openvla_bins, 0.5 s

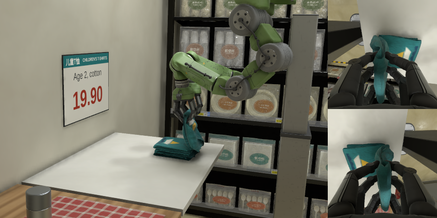R 132 26 1779, 4 100 4, 95 -3 -33, 5, tips 19 -11 145, 18 10 146, -18 10 146, -18 -10 145. L 99 44 1678, 12 96 26, -94 3 33, 3, tips 18 10 145, 18 -9 146, -18 -12 146, -18 8 145. Base. Camera 544, 3 -98 -19

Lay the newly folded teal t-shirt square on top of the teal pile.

113 135 135 123 131 113 0 128 128 128 128 128 128 128 128 128 128 128 128 112 134 134 124 131 114 0 128 128 128 128 128 128 128 128 128 128 128 128 128 128 128
